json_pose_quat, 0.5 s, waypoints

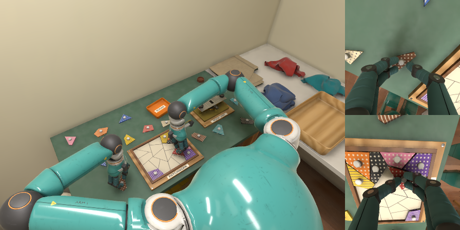R 386 -29 42, -5 0 -100, -100 -8 5, 4, tips 0 -11 144, 12 10 146, -12 10 146. L 393 252 33, -2 4 -100, 49 -87 -5, 16, tips 0 17 146, 12 -16 147, -12 -16 147. Base. Camera -82 312 882, 57 -38 -73, -56 -83 -1
{"right": {"position": [0.386, -0.029, 0.042], "rotation": [0.018, 0.734, -0.679, -0.018], "gripper": 0.004, "thumb": [0.000, -0.011, 0.144], "index": [0.012, 0.010, 0.146], "middle": [-0.012, 0.010, 0.146]}, "left": {"position": [0.393, 0.252, 0.033], "rotation": [0.024, -0.967, -0.252, 0.006], "gripper": 0.016, "thumb": [0.000, 0.017, 0.146], "index": [0.012, -0.016, 0.147], "middle": [-0.012, -0.016, 0.147]}, "base": [0.000, 0.000, 0.000]}

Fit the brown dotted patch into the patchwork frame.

{"right": {"position": [0.385, -0.031, 0.034], "gripper": 0.000, "thumb": [0.000, -0.007, 0.143], "index": [0.012, 0.008, 0.145], "middle": [-0.012, 0.007, 0.145]}, "left": {"position": [0.393, 0.252, 0.020], "rotation": [0.023, -0.967, -0.252, 0.005], "gripper": 0.003, "thumb": [0.000, 0.008, 0.144], "index": [0.012, -0.008, 0.145], "middle": [-0.012, -0.010, 0.145]}}
